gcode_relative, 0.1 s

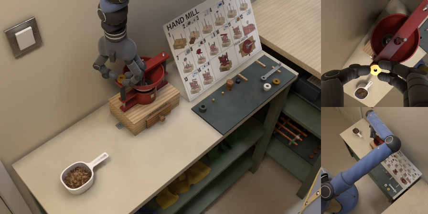R 792 -108 217, 0 -1 -100, -94 -34 0, 16, tips 0 -20 158, 15 18 160, -15 18 160. Base. Camera 243 515 1095, 34 -53 -78, -84 -55 0

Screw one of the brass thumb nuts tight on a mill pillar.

G91 G1 X0.3 Y-0.5 Z0.3 A0.0 B0.0 C-10.4 S1.2
